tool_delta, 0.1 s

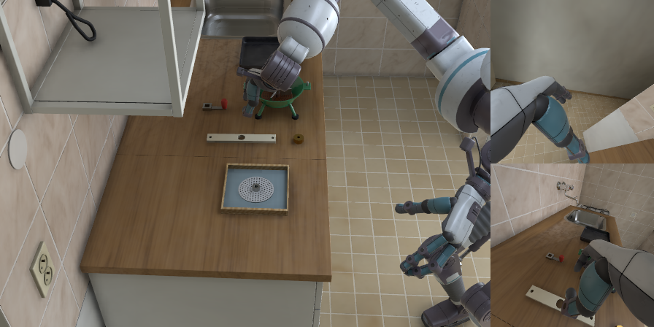R -28 1107 1435, -35 94 -1, 1 1 100, 26, tips 25 26 133, 25 90 135, 8 54 92. L 313 998 833, -80 58 14, 5 -17 98, 119, tips 21 14 152, 30 -130 154, 6 -130 154. Base. Camera 1216, -2 68 73, 100 3 0

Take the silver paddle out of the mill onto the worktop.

R488539459500500498501t500500500i500501500m500500500 L500500500500500500500i500500500m500500500 B500500500
